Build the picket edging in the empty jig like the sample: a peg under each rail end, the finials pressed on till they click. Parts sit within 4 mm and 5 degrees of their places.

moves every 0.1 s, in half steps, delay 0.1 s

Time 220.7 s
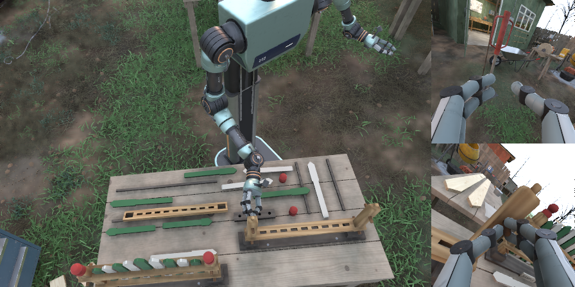C555 R517774353490506401431428503000t500493645i512509647m488509647e483738472 L716765570576519438442476422024t500521646i512480647m488480646e630687595

hold
hold
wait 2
Rt500496500i500504500m500504500
Rt500479501i500519501m500520501
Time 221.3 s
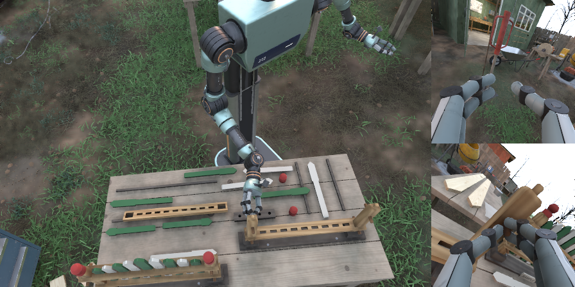C555 R517774353490506401431428503000t500493645i512510647m488509647e483738471 L716765570576519438442476422024t500521646i512480647m488480646e630687595

Rt500472501i500526501m500526501
Rt500471500i500527500m500527500
Ri500517499m500517499
Rm500508499
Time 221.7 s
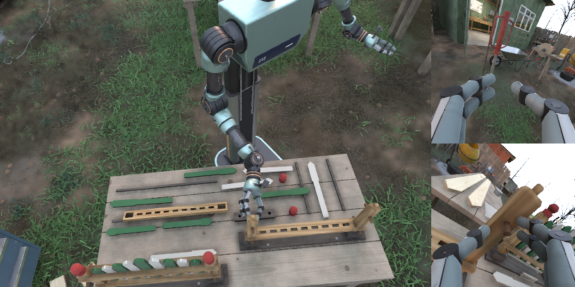C555 R517774353490506401431428503048t500467647i512532648m488532648e483738471 L716765570576519438442476422024t500521646i512480647m488480646e630687595

hold
hold
R497500506
R496500513
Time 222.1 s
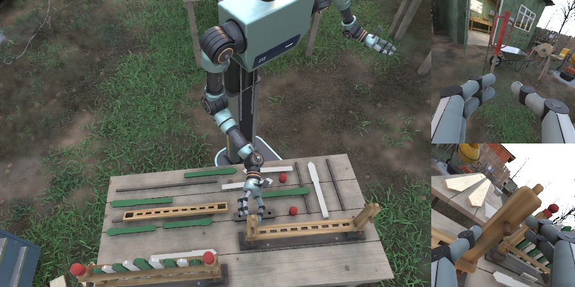C555 R517774353490506401431428503065t500458646i512541647m488540647e483738472 L716765570576519438442476422024t500521646i512480647m488480646e630687595

R495500523
R494498530
R483504536504500501500
R468510533509498505500
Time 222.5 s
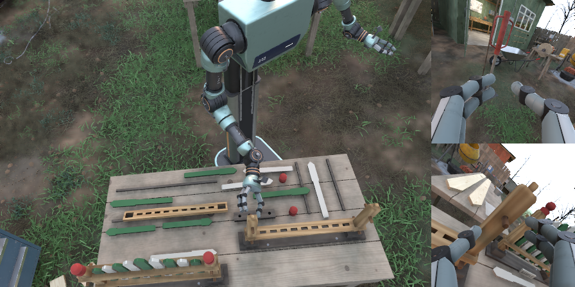C555 R516774359490507401431428502065t500458646i512541647m488540647e481738477 L716765570576519438442476422024t500521646i512480647m488480646e630687595

R440524516519494512500
R418538496528492517500
R411548485532490521500
R413552486537486522500
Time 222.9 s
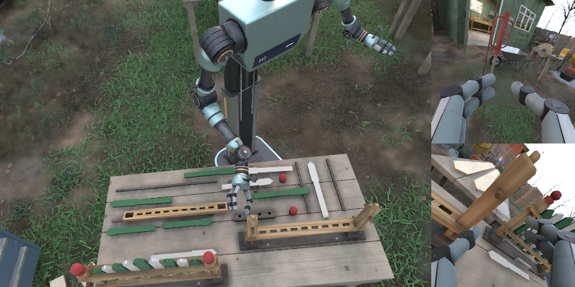C555 R502781360494523403440421485065t500458646i512541647m488540647e465734476 L715765570576519438442476422024t500521646i512480647m488480646e630687595

R420550493537484522500
R423550498537482522500
R427548504537482522500
R425546508538480524500
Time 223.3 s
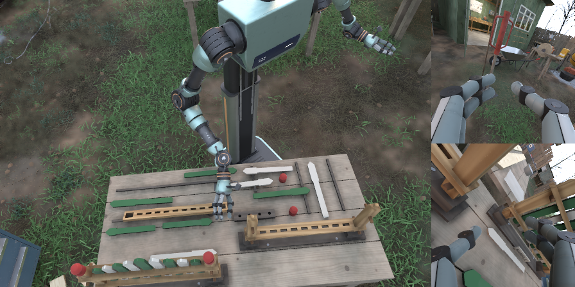C555 R486792360500547412457420458065t500458646i512541647m488540647e447726469 L715765570576519438442476422024t500521646i512480647m488480646e629687595

R427542512538478521500
R426540516536478519500
R426536522538480518500
R428530526536480517500
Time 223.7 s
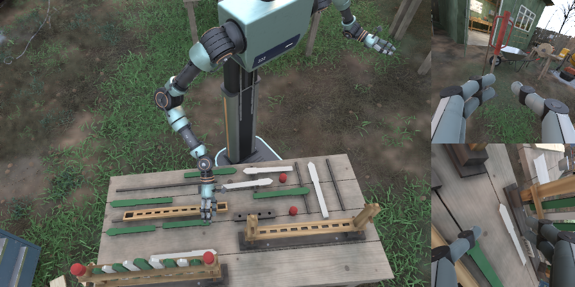C555 R472800363504566425474428435065t500458646i512541647m488540647e436718463 L715764570576519438442476422024t500521646i512480647m488480646e629687595

R426524528536480517500
R428520529533480514500
R428516529533482511500
R425512529533484511500
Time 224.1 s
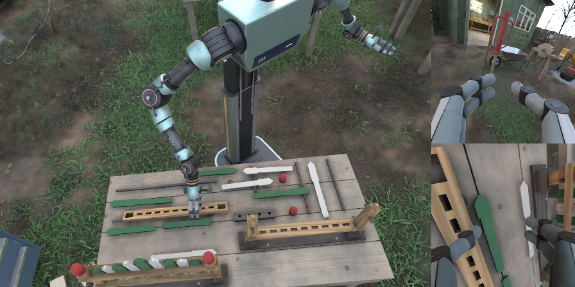C555 R455806370505585447494447415065t500458646i512541647m488540647e425702452 L715765570576519438442476422024t500521646i512480647m488480646e629687595

R426506528530486511500
R425504526527488509500
R429502522524492506500
R432502519523494505500
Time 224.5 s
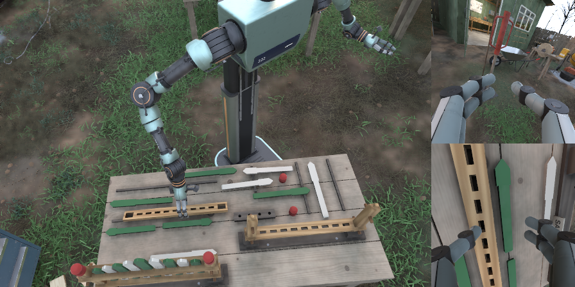C555 R440807376503594465505465407065t500458646i512541647m488540647e421692445 L715764570576519438442476422024t500521646i512480647m488480646e629687595

R443506516517496505500
R454512512511498502500
R469514507
R483514504503500500500
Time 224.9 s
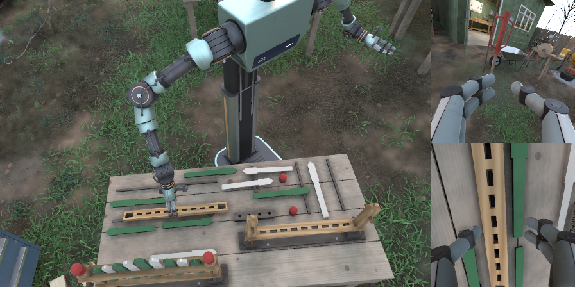C555 R430809379502596474507473404065t500458646i512541647m488540647e421691444 L715764570576519438442476422024t500521646i512480647m488480646e629687595

R496510502
hold
hold
hold
hold
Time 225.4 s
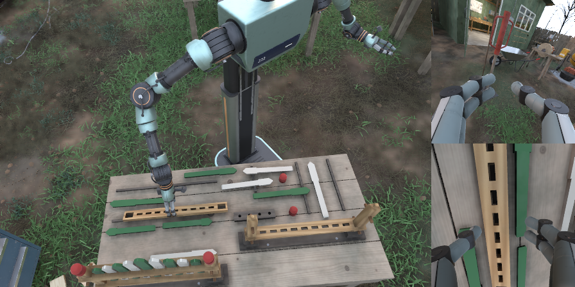C555 R429811379502597474507474404065t500458646i512541647m488540647e421693444 L715764570576519438442476422024t500521646i512480647m488480646e629687595

hold
hold
R501500501
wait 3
R499508499
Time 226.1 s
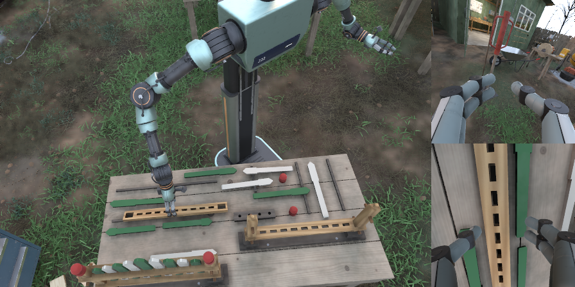C555 R430811379502597474507474404065t500458646i512541647m488540647e421693445 L715764570576519438442476422024t500521646i512480647m488480646e629687595

R499520499
R500538500
R500548500
R499544501
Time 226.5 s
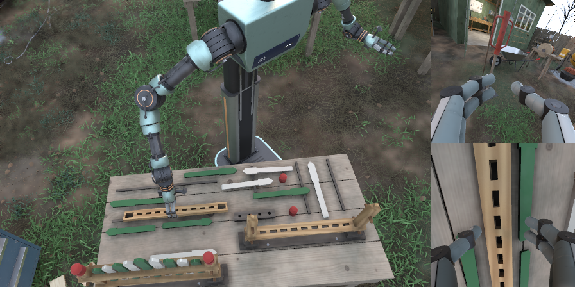C555 R429818379502597474507474404065t500458646i512541647m488540647e426703447 L715764570576519438442476422024t500521646i512480647m488480646e629687595

R500532500
R500520500
R500514500
hold
